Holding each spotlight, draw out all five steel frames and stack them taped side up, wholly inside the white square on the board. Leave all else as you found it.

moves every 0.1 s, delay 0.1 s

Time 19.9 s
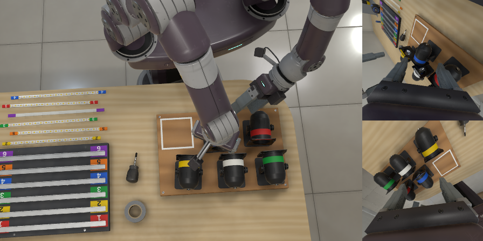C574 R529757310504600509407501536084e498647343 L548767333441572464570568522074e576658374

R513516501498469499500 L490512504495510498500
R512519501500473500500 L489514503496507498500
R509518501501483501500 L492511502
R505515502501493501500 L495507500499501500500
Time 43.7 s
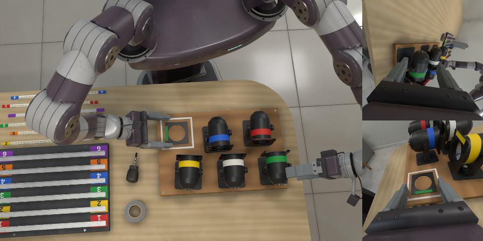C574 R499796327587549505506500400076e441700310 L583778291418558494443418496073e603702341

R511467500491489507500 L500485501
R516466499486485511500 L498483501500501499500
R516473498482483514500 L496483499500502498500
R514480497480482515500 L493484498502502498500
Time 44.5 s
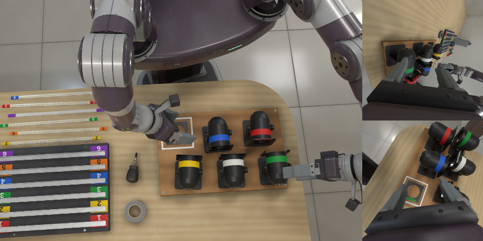C574 R510776324558581508555468422084e474662323 L578766289422562500438422496073e598693341

R517486493479480512500 L485492496503504497500
R519486491479480512500 L484494496503504497500
R522486490479480512500 L483496496503504497500
R525485489480480513500 L483497496502504496500
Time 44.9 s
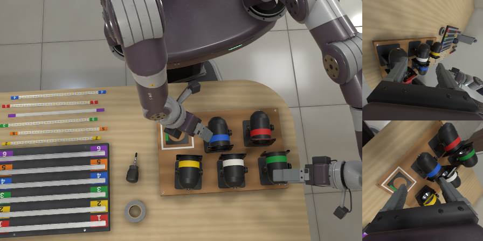C574 R518771320540591495581462455084e486652339 L571763287425566508434425496073e593691338

R529485488480480514500 L483498495502504496500
R529486487483482514500 L483500496503503496500
R526489489488486513500 L484503496503503496500
R522493490491490511500 L485505496503503496500
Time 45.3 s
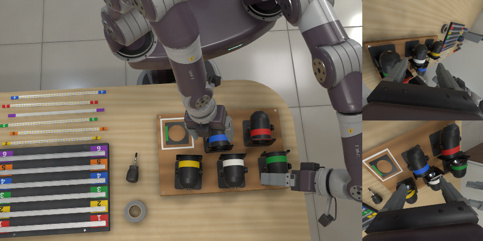C574 R530765315523595480596474489084e496647349 L564763285430570515429429497073e587692335

R516496493494494508500 L485507497503503496500
R510497496497496506500 L485509499502502497500
R508498497499497506500 L487512501501502498500
R511500496501498507500 L490514502501502500500
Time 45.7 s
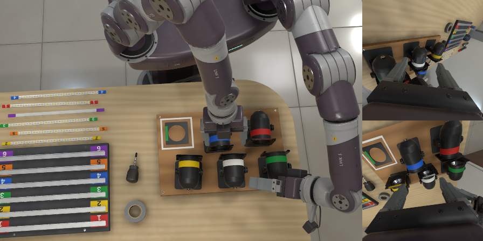C574 R536764312513596474599487500084e505646348 L557767283434572520426433497073e582695333

R516503495503498509500 L493515501501501500500
R517507495503498509500 L496513501501501500500
R512510496503499505500 L497509502
R506510497501499502500 L498504502
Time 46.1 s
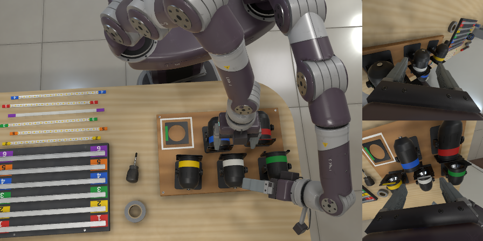C574 R543766309501598478600499503084e511650346 L555774284435572523426433498073e580701331

L498501502500500500500
R499501501500500500500
L499499501
hold
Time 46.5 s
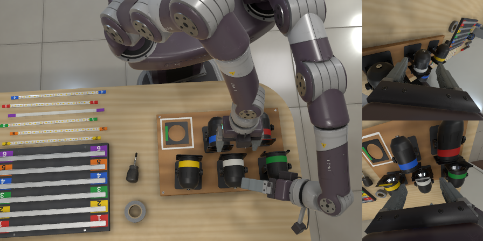C574 R544769309500598479600500503084e514653345 L555774284434572523426433498073e580702331

R499499500
hold
hold
hold
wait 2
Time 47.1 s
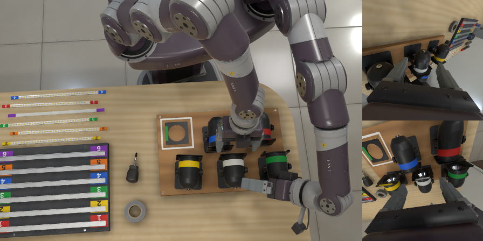C574 R544769308500598479600500503084e514653344 L555774284434572523426433498073e580702331

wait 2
R499509500 L489509505
R499519498 L479520508
R499522497 L476524510
R499520497500500499500 L478522509
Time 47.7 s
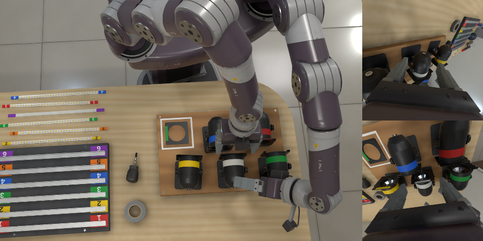C574 R543774308500598479600501503084e516655342 L549780286434572524426433498073e578702330

R500515498 L483516507499499500500
R499509499 L489510504
R499504500500500500500 L494504503
R500501500500500500474 L498501502500500500472
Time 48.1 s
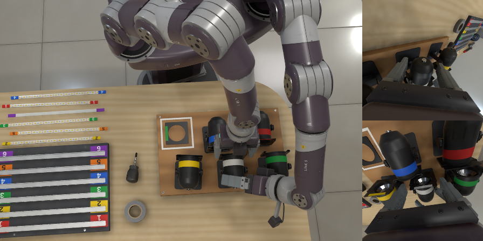C574 R543780306501598480600500503084e520660338 L543787288434572523426433498073e574704330

L499500501
R500500501
L499500501
hold
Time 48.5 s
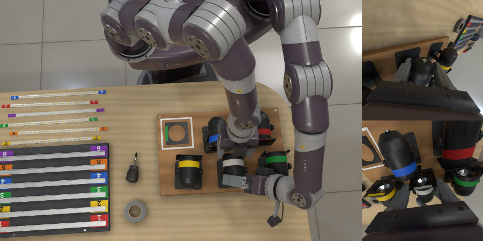C574 R543781306501598480600500503069e520660338 L542787288434571523426432498057e574705330

hold
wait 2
R499496501
R499491501
R499482500
